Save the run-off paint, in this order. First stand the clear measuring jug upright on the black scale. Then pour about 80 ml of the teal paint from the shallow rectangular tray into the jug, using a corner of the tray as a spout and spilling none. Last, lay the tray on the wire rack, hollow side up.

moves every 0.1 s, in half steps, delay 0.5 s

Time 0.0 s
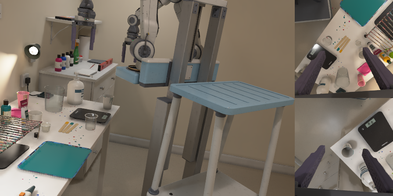C516 R481574697500600500422500438080e536467675 L430548587500600500422500438080e496457604

hold
R500504500 L500504500
R500516500e500516500 L500516500e500516500
R500532500e500534500 L500532500e500534500
R500550500e500548500 L500550500e500548500
R500562500e496556501 L500562500e496552499
R500564500e495556503 L500564500e496554499
R500558500e497556501 L500560500e498554499
R500554500e500554500 L500554500e500554500
R500552500e500554500 L500552500e500554500
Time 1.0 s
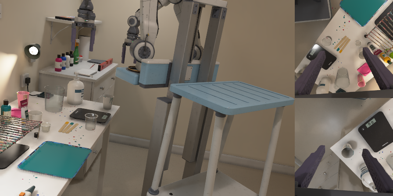C516 R481576697500600500422500438080e535469675 L430550587500600500422500438080e496459604

R500552500e500552500 L500552500e502554501
R500552500e500552500 L500552500e500554500
R500550500e503552499 L500548500e502552501
R500540500e507550498 L500540500e506552502
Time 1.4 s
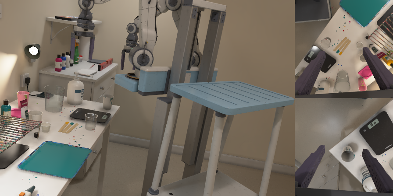C516 R481587697500600500422500438080e535478676 L430561588500600500422500438080e495469603

R500524500e507534498 L500524500e506538502
hold
hold
hold
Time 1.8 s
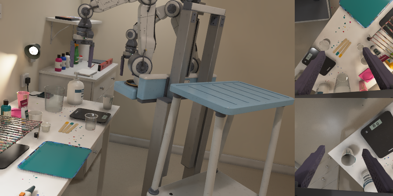C516 R481596697500600500422500438080e535487676 L430570587500600500422500438080e495478603

R506502508500502500500 L497504510500502500500
R511502518500506500500 L492508518500504500482
R520502536500512500500 L483514539500510500500
R529500554500518500500 L475520557500514500500
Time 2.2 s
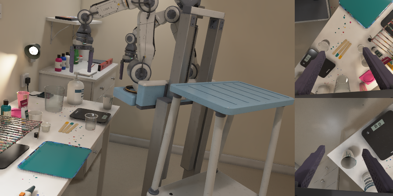C516 R481601697500600500422500438080e536494675 L430575588500600500422500438080e496485604

R542500572500526500500 L464528579500518500500
R553500589500532500500 L456532597500522500500
R563500598500534500500 L452536610500526500500
R570500601500536500500 L448538616502528501500
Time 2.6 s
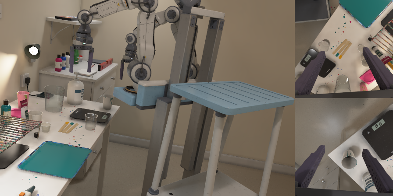C516 R482601698500600500421500439080e536494676 L429575589500600500421500439069e496485604

R577500599501538498500 L447540617502528501500
R582500596501538498500 L447540617502528501500
R588500592501538498500 L447540617502528501500
R592500587500538500500 L447538619502526501500
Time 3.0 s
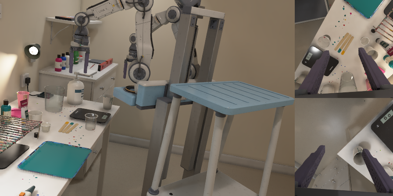C516 R488601709500600500413500450080e539493680 L424579600500600499415500447062e490485604

R598500580500538500500 L447540619502526501500
R602500575501538498500 L447540619502528501500
R606500568501538498500 L447540617502528501500
R610500563503538499500 L447540617502528501500
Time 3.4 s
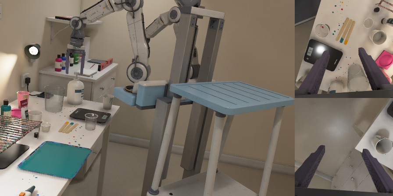C516 R500601726500600499405500470080e544493686 L415586620501600499408500461062e478487608

R612500557503538499500 L447540617502528501500
R616500552501536498500 L447542617501526503500
R618500545501536498500 L448546614499526502500
R620500537500538500500 L451550612499524502500
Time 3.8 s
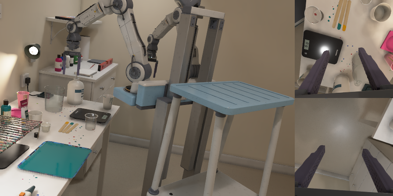C516 R516601740499600499400499492080e550493692 L406593640501600500403500476062e465493617

R623500529500538500500 L452556610502522501500
R625500524500538500500 L452560609502520501500
R625500517501538498500 L453564605502520501500
R625500511501538498500 L455564599502518501500
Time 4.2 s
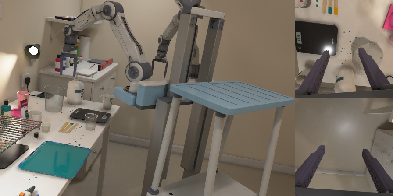C516 R535601750500600500401500514080e557493696 L397599660501600500400501492062e454502629

R623500502501536498500 L461558588502516501500
R621500497501536498500 L466550573502512501500
R607500495501532498500 L474536555501510503500
R588500495500526500500 L482524536
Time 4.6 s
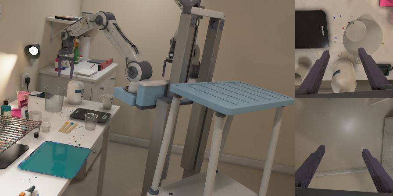C516 R556601756499600500407499536080e565493698 L389609679500600500400500506062e444517641

R564500496498520499500 L489512520
R544500495 L495504509500502500500
R524500497501506498500
hold
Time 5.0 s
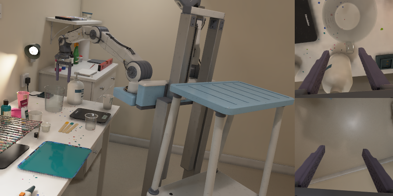C516 R577601757499600500416499555080e573493698 L382619694501600500401501516062e438537651

L500500500
hold
hold
L500514500
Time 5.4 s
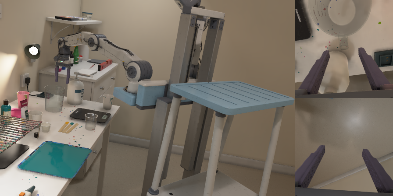C516 R589601756499600500424500565080e578494699 L379622699500600500402500518062e436546654

L500532500
L502560501500498500500
L500582500
L500588500
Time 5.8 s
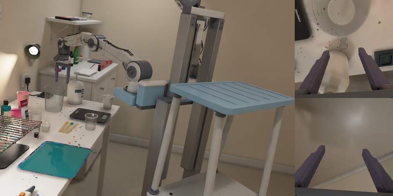C516 R591601756500600500425500566080e579494698 L379622699500600500402500519062e436546654

L500584500
L500560500
L500540500
hold
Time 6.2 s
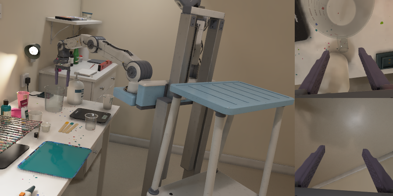C516 R591601756500600500425500566080e579494698 L379628699500600500402500518062e435548654

L500508500
L500502500
hold
hold
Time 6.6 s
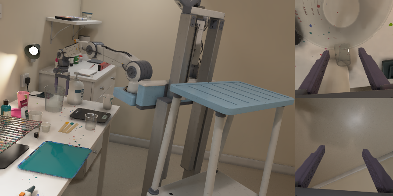C516 R590601756500600500425500566080e578494698 L379641699500600500402500518062e434556655

L500500500500500500460
L500500500500500500460
L500500500500500500460
L500500500500500500478
hold
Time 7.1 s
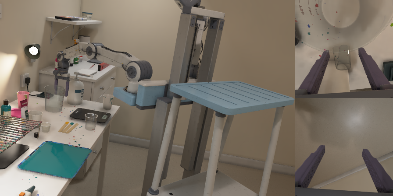C516 R591601756500600500425500566080e578494698 L379643699500600500402500518062e434558655

hold
hold
hold
L503496499
